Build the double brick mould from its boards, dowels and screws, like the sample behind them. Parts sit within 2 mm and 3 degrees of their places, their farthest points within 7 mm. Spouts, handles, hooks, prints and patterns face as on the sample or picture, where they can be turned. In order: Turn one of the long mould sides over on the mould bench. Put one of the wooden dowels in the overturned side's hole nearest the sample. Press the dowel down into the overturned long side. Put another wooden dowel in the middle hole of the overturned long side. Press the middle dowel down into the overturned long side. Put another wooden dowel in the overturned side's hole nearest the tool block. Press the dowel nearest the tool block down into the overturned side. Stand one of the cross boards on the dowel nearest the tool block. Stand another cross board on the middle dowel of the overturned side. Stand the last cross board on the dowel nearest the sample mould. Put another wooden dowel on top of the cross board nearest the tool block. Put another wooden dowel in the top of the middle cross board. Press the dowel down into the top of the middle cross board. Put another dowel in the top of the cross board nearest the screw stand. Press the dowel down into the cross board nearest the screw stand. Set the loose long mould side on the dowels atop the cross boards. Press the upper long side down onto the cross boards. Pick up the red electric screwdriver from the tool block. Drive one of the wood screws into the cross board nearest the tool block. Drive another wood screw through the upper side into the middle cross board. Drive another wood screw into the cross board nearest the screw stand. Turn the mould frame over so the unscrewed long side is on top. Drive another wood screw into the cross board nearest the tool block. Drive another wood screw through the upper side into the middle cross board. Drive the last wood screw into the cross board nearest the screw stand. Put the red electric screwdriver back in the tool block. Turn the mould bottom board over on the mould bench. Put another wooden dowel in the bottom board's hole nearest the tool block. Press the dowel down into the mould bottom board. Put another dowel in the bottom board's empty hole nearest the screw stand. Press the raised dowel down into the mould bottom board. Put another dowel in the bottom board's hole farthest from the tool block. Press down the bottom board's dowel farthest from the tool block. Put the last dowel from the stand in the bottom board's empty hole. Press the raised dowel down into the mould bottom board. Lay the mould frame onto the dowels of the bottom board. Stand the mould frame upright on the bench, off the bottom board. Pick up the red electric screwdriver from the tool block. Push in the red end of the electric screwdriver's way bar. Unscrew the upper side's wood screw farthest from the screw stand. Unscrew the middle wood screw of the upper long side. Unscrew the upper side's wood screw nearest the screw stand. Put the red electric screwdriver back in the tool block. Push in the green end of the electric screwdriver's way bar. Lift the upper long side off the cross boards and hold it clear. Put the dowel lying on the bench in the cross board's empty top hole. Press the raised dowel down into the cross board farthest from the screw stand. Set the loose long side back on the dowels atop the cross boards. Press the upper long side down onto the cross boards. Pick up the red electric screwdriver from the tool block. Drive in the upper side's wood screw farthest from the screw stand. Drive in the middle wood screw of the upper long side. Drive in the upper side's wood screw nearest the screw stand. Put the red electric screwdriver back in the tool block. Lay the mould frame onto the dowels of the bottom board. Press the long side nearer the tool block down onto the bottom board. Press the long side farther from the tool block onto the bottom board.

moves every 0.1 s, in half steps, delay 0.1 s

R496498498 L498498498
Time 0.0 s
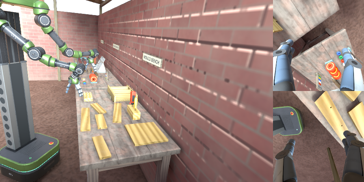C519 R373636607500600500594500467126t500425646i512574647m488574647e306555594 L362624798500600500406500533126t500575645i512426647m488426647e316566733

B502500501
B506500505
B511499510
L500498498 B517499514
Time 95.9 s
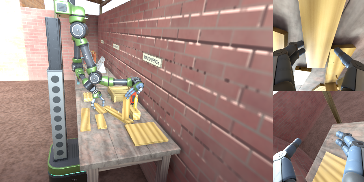C519 R499608545465530412428552547094t500444645i512555647m488555646e421595598 L419681645514598488582495557080t500552644i512454647m488456647e349599708

hold
hold
hold
hold
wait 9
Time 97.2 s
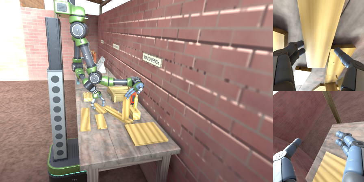C519 R499608545465530412428552547094t500444645i512555647m488555646e421595598 L419681645514598488582495557080t500552644i512454647m488456647e349599708

hold
hold
hold
hold
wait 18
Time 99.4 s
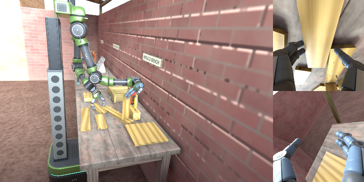C519 R499608545465530412428552547094t500444645i512555647m488555646e421595598 L419681645514598488582495557080t500552644i512454647m488456647e349599708

hold
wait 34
R492494468500508500500 L496498502496500508500i500503500m500503500
R484488435500516500500 L500476500498500504500t500494502i500499500m500499500
R477484409500524500500 L515456487498500502500t500499501i500496500m500494500
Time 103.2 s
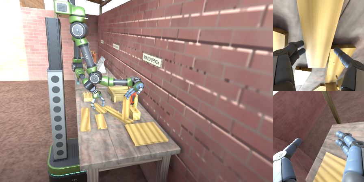C519 R499607541461530413430552549094t500444645i512555647m488555646e422595597 L418680645514598488582496556074t500546645i512454647m488458647e349599709

R472482403500524498500 L538444468500498498500t500506501i500495500m500491500
R470482404500524498500 L565458446500494500500t500506500
R470482404500524500500 L590478431500492502500
R472482403500524500500 L608494424498492504500
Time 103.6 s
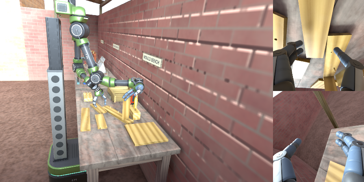C519 R494604526450531419438552558094t500444645i512555647m488555646e425593593 L426673639514598488581495558085t500551646i512450647m488450647e352599704

R472484405500524500500 L618498427498492502500
R474482405500524500500 L622496435498490502500
R472482405500524500500 L623494445498490502500
R470480406500524500500 L622492457498490502500
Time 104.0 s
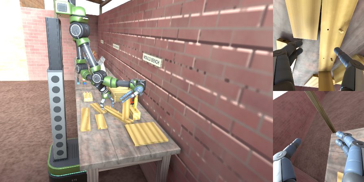C519 R490602509438531427447552567094t500444645i512555647m488555646e431590586 L447673626513598488578498563086t500552646i512450647m488449647e367598686

R471482412500524498500 L612492467498490502500
R478486439 L575492482
R488492471500508500500 L536494494
hold
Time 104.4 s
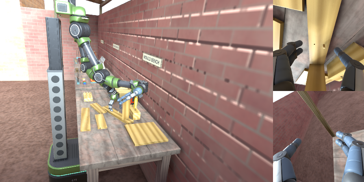C519 R486600495430531436456552573094t500444645i512555647m488555646e437586578 L465672621511599488575500566086t500552646i512450647m488449647e384590673

L498498502
hold
hold
L500530498498500500500
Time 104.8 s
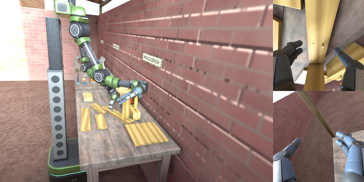C519 R485599495430531436456552573094t500444645i512555647m488555646e437585577 L465672621512599488575499567086t500552646i512450647m488449647e385590672

L500558496
L498568498
L496556500
L496534502
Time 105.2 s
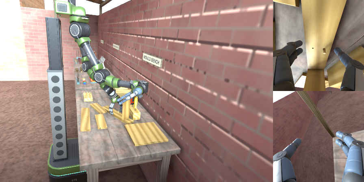C519 R486599495430531436456552573094t500444645i512555647m488555646e437585577 L465681620511598487575500567086t500552646i512450647m488449647e388588669

hold
hold
hold
hold
Lt500496500i500504500m500504500
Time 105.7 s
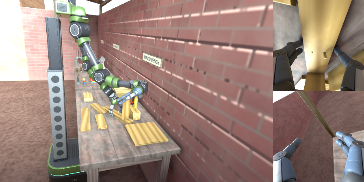C519 R486599495430531436456552573094t500444645i512555647m488555646e437585577 L465684620511598487575500567086t500552646i512449647m488449647e390586667

Lt500495500i500505500
Lm500504500
Lt500495500i500506500m500505500
Lt500495500
Lt500495500i500506501m500505500
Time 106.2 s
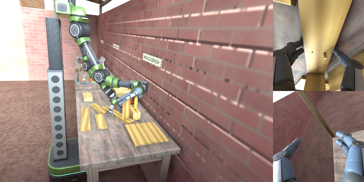C519 R486599495430531436456552573094t500444645i512555647m488555646e437585577 L465684620511598487575501567079t500547646i512451646m488453647e390586667

Lt500501500i500506501m500505500
Lt500501500m500500499
hold
Li500505500m500499500
hold
Li500505500
Li500505500
Li500505500
Li500505500
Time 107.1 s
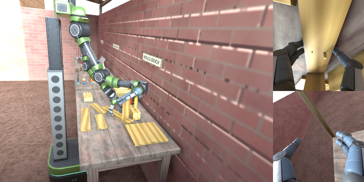C519 R486599495430531436456552573094t500444645i512555647m488555646e437585577 L465684620511598486575501567075t500547646i512455646m488455647e390586667

Li500506501
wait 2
Lt500493500i500506500m500505500
Lt500478497i500517498m500516498
Lt500465492i500527496m500526496
Lt500464490i500530495m500529495
Lt500463490i500532494m500531494
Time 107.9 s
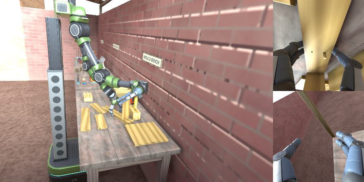C519 R486599495430531436456552573094t500444645i512555647m488555646e437585577 L465684620511598486575501567069t500542645i512457646m488457646e390586667

Lt500464490i500533494m500532494
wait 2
L491500517
L484500531502502498500
L477500549502504498500
L473500558502506498500
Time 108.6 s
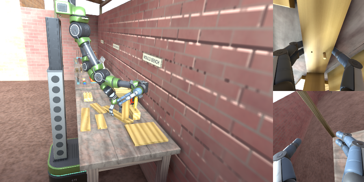C519 R486600495430531436456551573094t500444645i512555647m488555646e437585577 L464684622511598486575501566068t500542645i512457646m488457646e387589671

L470500562502506498500
L470500562502506498500
L469500560502506498500
L471502560502508498500
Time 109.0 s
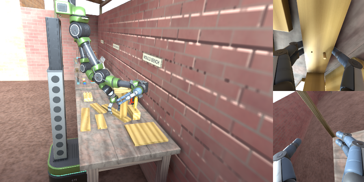C519 R486599495430531436456552573094t500444645i512555647m488555646e437585577 L460684631510598486577501564068t500542645i512457646m488457646e380593679

L471502560502508498500
L471502560502508498500
L471502556
L475502550502506498500
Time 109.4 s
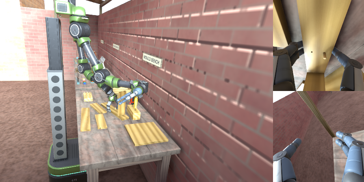C519 R486599495430531436456552573094t500444645i512555647m488555646e437585577 L456684641510598485579501561068t500542645i512457646m488457646e372597687

L482502535
hold
hold
hold
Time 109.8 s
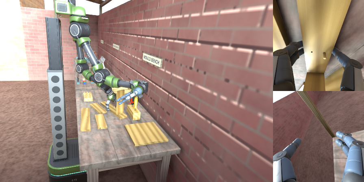C519 R486599495430531436456552573094t500444645i512555647m488555646e437585577 L453684647509598485581501559068t500542645i512457646m488457646e367598691

L498498500500500500500
hold
hold
hold
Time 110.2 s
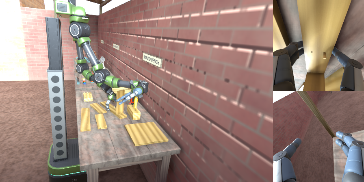C519 R486599495430531436456552573094t500444645i512555647m488555646e437585577 L453684647509598485580502559068t500542645i512457646m488457646e368598691

Lt500469492i500528495m500527495
Lt500486498i500512499m500512499
Lt500501500i500499500m500499500
Lt500502500i500498500m500498500
Lt500502500i500497500m500497500
Lt500503500i500496500m500496500
Lt500510500i500491500m500491500
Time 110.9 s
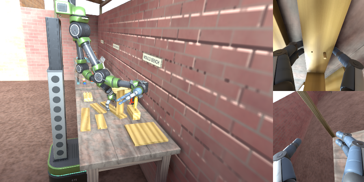C519 R486599495430531436456552573094t500444645i512555647m488555646e437585577 L453684647509598485581502559074t500546645i512454646m488454647e367598691

L498500502i500493500m500493500
Lt500507500
Lt500502500
hold
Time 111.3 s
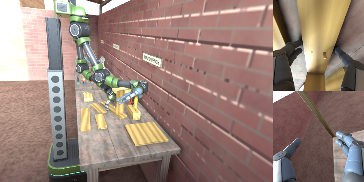C519 R486599495430531436456552573094t500444645i512555647m488555646e437585577 L453684647509598485581501559090t500555645i512447646m488447647e367598691

hold
L498498500
L496484502502500498500
L494466504
L482450503
L468442502
L436454498
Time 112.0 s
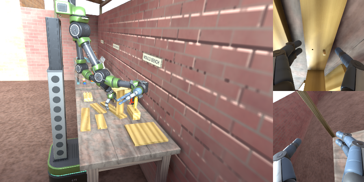C519 R486599495430531436456552573094t500444645i512555647m488555646e437585577 L452678647510598486581500559090t500555645i512447646m488447647e363599694

L405474494
L383492493
L375498491
L379500493
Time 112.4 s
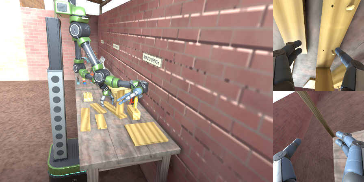C519 R486599495430531436456552573094t500444645i512555647m488555646e437585577 L436673646510598486581500559090t500555645i512447646m488447647e353600702

L387500495
L420500497
hold
L486500499
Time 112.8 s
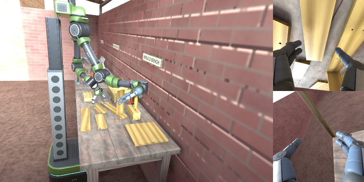C519 R486599495430531436456552573094t500444645i512555647m488555646e437585577 L420673645511598486581500559090t500555645i512447646m488447647e348599709

L496500500
hold
hold
hold
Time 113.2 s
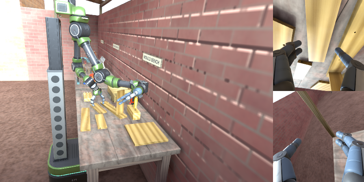C519 R486599495430531436456552573094t500444645i512555647m488555646e437585577 L418673645510598486581500559090t500555645i512447646m488447647e348599710

hold
L496500502
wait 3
L498524502
L498546504
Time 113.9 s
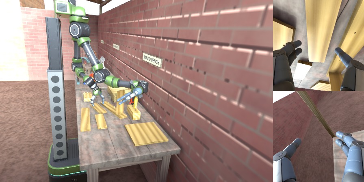C519 R486599495430531436456552573094t500444645i512555647m488555646e437585577 L418674645510598486581500559090t500555645i512447646m488447647e348599710

L498556506
L498548504
L498530502
hold
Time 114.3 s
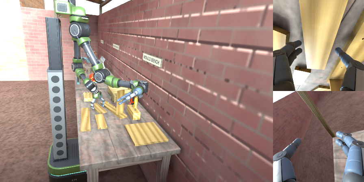C519 R486599495430531436456552573094t500444645i512555647m488555646e437585577 L418683646510599486581500559090t500555645i512447646m488447647e349599708

hold
hold
Lt500494500i500505500m500504500
Li500506500m500505500
Lt500494500m500505500
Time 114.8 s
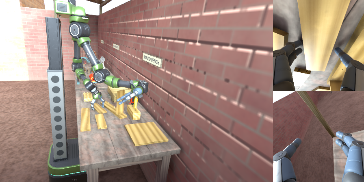C519 R486599495430531436456552573094t500444645i512555647m488555646e437585577 L418684645510598486581500559087t500552645i512449646m488449647e349599708

Lt500494500i500506500m500505500
Lt500494500i500506500m500505500
Lt500494500i500506500m500505500
Lt500494500i500506500m500505500
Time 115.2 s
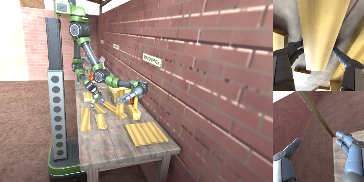C519 R486599495430531436456552573094t500444645i512555647m488555646e437585577 L418683645510598486581500559074t500545645i512454646m488454646e349599708

Lt500494500
Lt500480497i500516499m500515499
Lt500467492i500526496m500526496
Lt500463490i500530495m500530495
Lt500463489i500532494m500532494
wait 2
L498478502
L498454502500498500500
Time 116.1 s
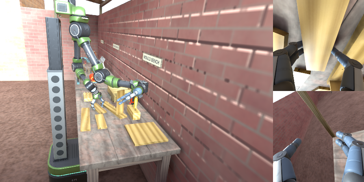C519 R486599495430531436456552573094t500444645i512555647m488555646e437585577 L418684645510598486581501559068t500541644i512456646m488456646e349599708

L502434500496494502500
L506426500490486507500
L512440501485478513500
L516456501479472519500
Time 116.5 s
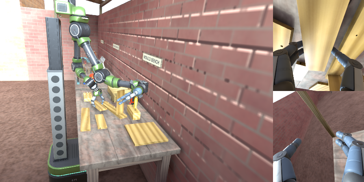C519 R486599495430531436456552573094t500444645i512555647m488555646e437585577 L419673645508598483577504563068t500541644i512456646m488456646e347599709

L518470501477468521500
L520476501475466521500
L520478501475466521500
L520478501477464521500
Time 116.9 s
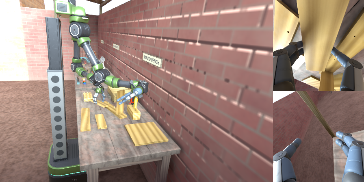C519 R486599495430531436456552573094t500444645i512555647m488555646e437585577 L421668645501596472565521574068t500541644i512456646m488456647e348599707

L518478501477464521500
L516478501477464521500
L518478501477466519500
L518478501479466521500
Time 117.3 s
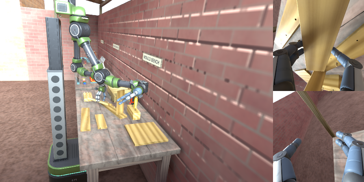C519 R486599495430531436456552573094t500444645i512555647m488555646e437585577 L425664645496590457541541582068t500541644i512456646m488456647e350599704

L518480503479464521500
L516480503479464521500
L516480503477464521500
L516480501477464521500
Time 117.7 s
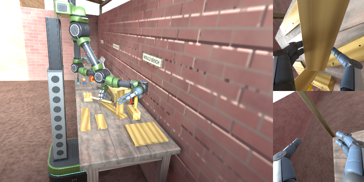C519 R486599495430531436456552573094t500444645i512555647m488555646e437585577 L429661645496583444517555582068t500541644i512456646m488456647e352600702

L516482503479464521500
L514482503479464521500
L514482503479464521500
L514482503479464521500
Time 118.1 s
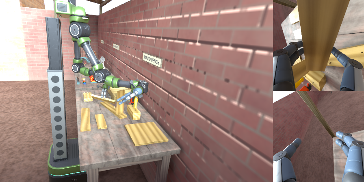C519 R486599495430531436456552573094t500444645i512555647m488555646e437585577 L432658644498576435495565576068t500541644i512456646m488456647e354600701

L516482503477466523500
L516482503477466523500
L514482503477466523500
L514484503479464523500
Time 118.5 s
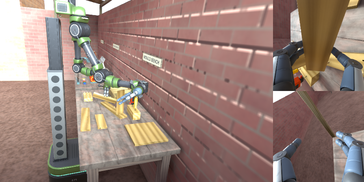C519 R486599495430531436456552573094t500444645i512555647m488555646e437585577 L435655644504566425470572563068t500541644i512456646m488456647e355600700

L514484503479464523500
L514484503479466523500
L512484503477466523500
L514484501477466523500
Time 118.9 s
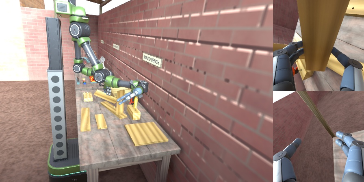C519 R486599495430531436456552573094t500444645i512555647m488555646e437585577 L438652645512558419448573545068t500541644i512456646m488456647e356600700

L514484503477466525500
L514484503477468525500
L512484503477468525500
L512486503475468523500
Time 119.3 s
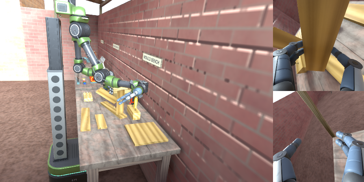C519 R486599495430531436456552573094t500444645i512555647m488555646e437585577 L441649645522548415428567519068t500541644i512456646m488456647e357600700

L512486503475468523500
L512486503475468525500
L514486503475470525500
L514486505473470526500
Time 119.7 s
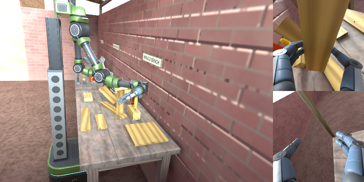C519 R486599495430531436456552573094t500444645i512555647m488555646e437585577 L444647645531540414419558498068t500541644i512456646m488456647e356600700

L514486505473470526500
L512486503473470526500
L510488503471472526500
L512488503471472524500
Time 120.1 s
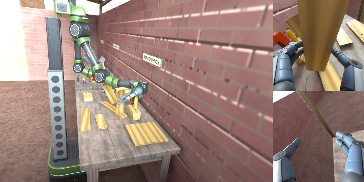C519 R486599495430531436456552573094t500444645i512555647m488555646e437585577 L447645645541533415413542475068t500541644i512456646m488456647e355600700

L512488505469474524500
L512488505469474524500
L512488505469474524500
L512492505469476524500
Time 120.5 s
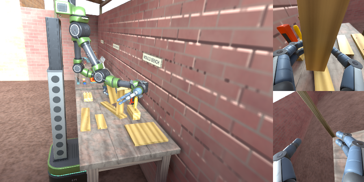C519 R486599495430531436456552573094t500444645i512555647m488555646e437585577 L450642646551524417414520452068t500541644i512456646m488456647e354600700

L510510505473480520500
L508528504479484515500
L504528504486490509500
hold
